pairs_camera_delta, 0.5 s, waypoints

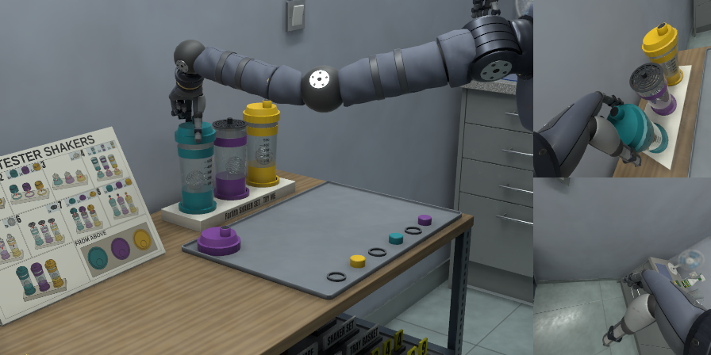R 569 -417 2185, 0 95 31, -22 -31 93, 96, tips 15 -12 123, 21 106 124, 4 106 125, -13 107 122, -28 104 102. L -168 -109 1979, 0 95 31, 19 31 -93, 96, tips 15 10 124, 25 -103 125, 6 -103 125, -10 -42 56, -22 -42 51. Base. Camera 738, 0 -95 -31

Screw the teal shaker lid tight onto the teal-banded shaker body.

R: position x=+0 y=+0 z=+1 | L: position x=+0 y=-11 z=-4 rotation rx=-0.3 ry=-34.5 rz=-11.5 thumb thumb_x=+0 thumb_y=+2 thumb_z=-1 index index_x=-1 index_y=-4 index_z=-1 middle middle_x=+0 middle_y=-3 middle_z=+0 ring ring_x=+0 ring_y=+2 ring_z=+8 little little_x=+0 little_y=+2 little_z=+7 | base forward=+0 left=+0 turn_left=+0.0
